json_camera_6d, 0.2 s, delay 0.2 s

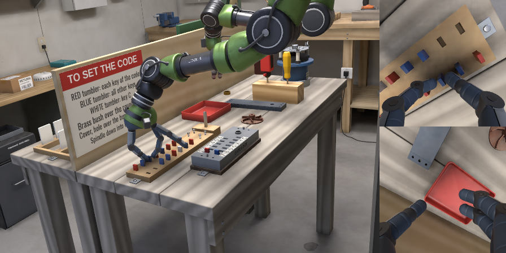R 99 -205 1524, 10 93 34, 7 34 -94, 45, tips 0 -31 145, 12 30 146, -12 30 146. L -116 82 1132, 17 94 29, -95 23 -20, 53, tips 0 11 145, 12 -103 128, -12 -15 146. Base. Camera 490, -10 -93 -34
{"right": {"position": [0.099, -0.205, 1.524], "rotation": [0.993, -0.114, 0.033, 0.069, 0.336, -0.939], "gripper": 0.045, "thumb": [0.000, -0.031, 0.145], "index": [0.012, 0.030, 0.146], "middle": [-0.012, 0.030, 0.146]}, "left": {"position": [-0.116, 0.082, 1.132], "rotation": [0.252, 0.247, -0.936, -0.953, 0.232, -0.195], "gripper": 0.053, "thumb": [0.000, 0.011, 0.145], "index": [0.012, -0.103, 0.128], "middle": [-0.012, -0.015, 0.146]}, "base": [0.000, 0.000, 0.000]}

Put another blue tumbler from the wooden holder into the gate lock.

{"right": {"position": [0.098, -0.205, 1.524], "rotation": [0.993, -0.114, 0.033, 0.069, 0.336, -0.939], "gripper": 0.045, "thumb": [0.000, -0.032, 0.145], "index": [0.012, 0.031, 0.146], "middle": [-0.012, 0.031, 0.146]}, "left": {"position": [-0.116, 0.083, 1.132], "rotation": [0.252, 0.247, -0.936, -0.953, 0.231, -0.196], "gripper": 0.049, "thumb": [0.000, 0.008, 0.144], "index": [0.012, -0.103, 0.128], "middle": [-0.012, -0.007, 0.143]}, "base": [0.000, 0.000, 0.000]}
